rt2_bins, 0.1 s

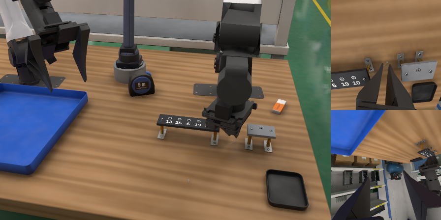R 296 -72 136, 58 54 -61, -70 72 -3, 75. L 297 299 29, 5 1 -100, 41 91 3, 13. Camera 893 211 469, -83 -9 -55, -11 99 0

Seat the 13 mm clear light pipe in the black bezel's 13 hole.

0 128 128 128 128 128 128 0 128 128 126 128 128 128 211
